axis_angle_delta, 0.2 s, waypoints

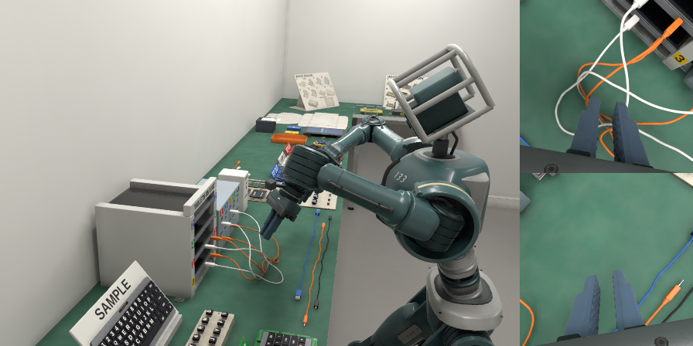R 401 -301 937, 39 -30 -87, -60 -80 1, 15. L 463 27 949, 43 28 -86, 55 -83 0, 15. Base. Camera 239 1263 1544, 19 -93 -31, -98 -21 4

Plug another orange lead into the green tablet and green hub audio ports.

right position: -1.3 -0.8 -0.6; rotation: 0.00 0.00 -1.00 8.5
left position: -2.8 3.4 -0.6; rotation: 0.00 0.05 1.00 9.5
base: 0.0 0.0 0.0
